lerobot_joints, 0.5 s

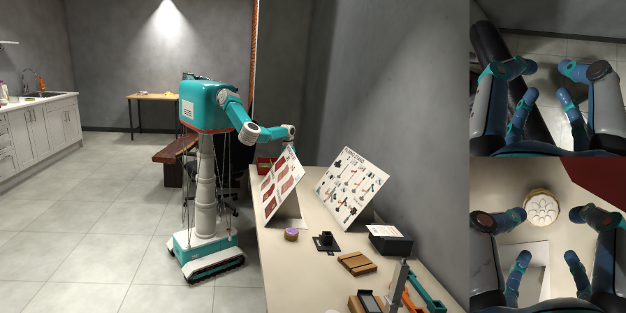R joints -20 65 8 115 -122 82 -87, 282 -538 106, 13 -7 -99, 19 -98 9, 63, tips 0 -38 123, 38 0 123, 0 38 123, -38 0 123. L joints 53 96 -56 138 -119 43 2, 430 295 318, 63 -31 -71, 15 -85 50, 35, tips 0 24 123, 24 0 123, 0 -24 123, -24 0 123. Torso joints 567. Base. Camera -828 -1730 700, 50 81 -32, 86 -51 3
{"right_j1.pos": -20.2, "right_j2.pos": 65.0, "right_j3.pos": 7.5, "right_j4.pos": 115.2, "right_j5.pos": -121.7, "right_j6.pos": 82.0, "right_j7.pos": -87.1, "right_grip.pos": 50, "right_thumb_x.pos": 0.0, "right_thumb_y.pos": -37.9, "right_thumb_z.pos": 122.9, "right_index_x.pos": 38.0, "right_index_y.pos": 0.0, "right_index_z.pos": 122.8, "right_middle_x.pos": 0.0, "right_middle_y.pos": 38.1, "right_middle_z.pos": 123.0, "right_ring_x.pos": -37.9, "right_ring_y.pos": 0.0, "right_ring_z.pos": 122.9, "left_j1.pos": 52.7, "left_j2.pos": 96.0, "left_j3.pos": -55.9, "left_j4.pos": 138.1, "left_j5.pos": -118.6, "left_j6.pos": 43.1, "left_j7.pos": 2.1, "left_grip.pos": 28, "left_thumb_x.pos": 0.0, "left_thumb_y.pos": 24.3, "left_thumb_z.pos": 123.3, "left_index_x.pos": 24.0, "left_index_y.pos": 0.0, "left_index_z.pos": 123.0, "left_middle_x.pos": 0.0, "left_middle_y.pos": -23.9, "left_middle_z.pos": 123.0, "left_ring_x.pos": -24.2, "left_ring_y.pos": 0.0, "left_ring_z.pos": 123.0, "t1.pos": 567.2, "forward.pos": 0.0, "left.pos": 0.0, "turn_left.pos": 0.0}

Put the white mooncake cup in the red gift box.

{"right_j1.pos": -17.6, "right_j2.pos": 61.0, "right_j3.pos": 0.1, "right_j4.pos": 109.4, "right_j5.pos": -127.3, "right_j6.pos": 76.7, "right_j7.pos": -88.5, "right_grip.pos": 62, "right_thumb_x.pos": 0.0, "right_thumb_y.pos": -45.9, "right_thumb_z.pos": 122.9, "right_index_x.pos": 46.0, "right_index_y.pos": 0.0, "right_index_z.pos": 122.9, "right_middle_x.pos": 0.0, "right_middle_y.pos": 46.1, "right_middle_z.pos": 123.0, "right_ring_x.pos": -45.9, "right_ring_y.pos": 0.0, "right_ring_z.pos": 122.9, "left_j1.pos": 52.7, "left_j2.pos": 95.9, "left_j3.pos": -55.9, "left_j4.pos": 138.1, "left_j5.pos": -118.7, "left_j6.pos": 43.1, "left_j7.pos": 2.1, "left_grip.pos": 28, "left_thumb_x.pos": 0.0, "left_thumb_y.pos": 24.0, "left_thumb_z.pos": 123.5, "left_index_x.pos": 24.4, "left_index_y.pos": 0.0, "left_index_z.pos": 123.1, "left_middle_x.pos": 0.0, "left_middle_y.pos": -23.8, "left_middle_z.pos": 123.0, "left_ring_x.pos": -24.5, "left_ring_y.pos": 0.0, "left_ring_z.pos": 123.1, "t1.pos": 567.2, "forward.pos": 0.0, "left.pos": 0.0, "turn_left.pos": 0.0}
